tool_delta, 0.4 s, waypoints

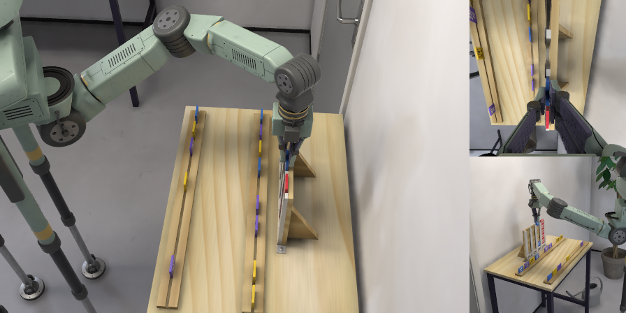R 121 909 732, 0 100 0, 100 0 -7, 5. Base. Camera 1156, 0 78 63, 100 0 0

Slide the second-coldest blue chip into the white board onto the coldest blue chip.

R500500510500500500515 B500500500
